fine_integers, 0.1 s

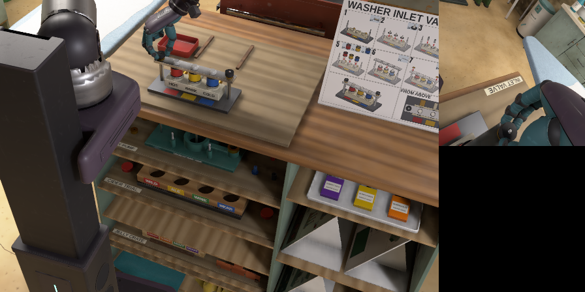R 505 8 1001, 0 -1 -100, -46 89 -1, 15, tips 14 30 124, 24 59 125, 6 60 125, -10 42 56, -22 42 51. Base. Camera -692 -507 1856, 70 20 -68, 29 -96 3
50507,815,100101,7359,-30493,146,1474,1360,3002,12375,2387,5904,12512,572,6049,12516,-1013,4217,5610,-2196,4171,5108,0,0,0

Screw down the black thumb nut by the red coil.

50545,706,100152,-3110,-31244,35,3,1887,5755,11277,2096,4459,11916,536,4677,11902,-1070,4264,5554,-2163,4171,5101,15,3,-1
